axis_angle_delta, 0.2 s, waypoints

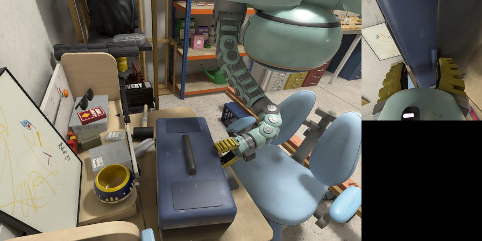R 86 434 157, 65 71 -28, -25 -15 -96, 57. Camera 41 879 649, 31 -71 -63, -90 -44 6

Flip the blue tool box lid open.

position: 0.2 0.1 0.1; rotation: 0.96 0.14 -0.24 0.4; gripper: 3.5
